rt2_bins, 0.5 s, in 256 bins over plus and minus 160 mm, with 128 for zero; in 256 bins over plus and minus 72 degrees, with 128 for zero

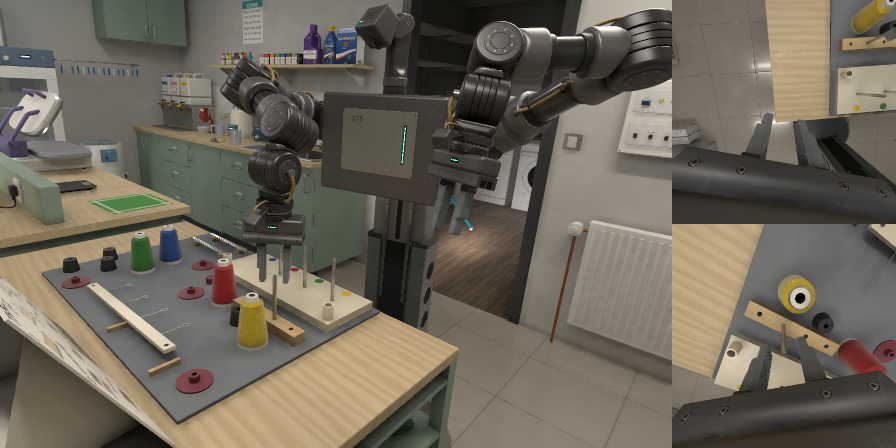R 571 16 126, 0 0 -100, 48 -88 0, 34. L 472 310 266, 18 -10 -98, -48 -88 0, 30. Base. Camera 1160 506 476, -82 -49 -30, -53 85 4

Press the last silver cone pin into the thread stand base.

0 128 128 91 128 128 128 176 128 128 128 128 128 128 185 128 128 128
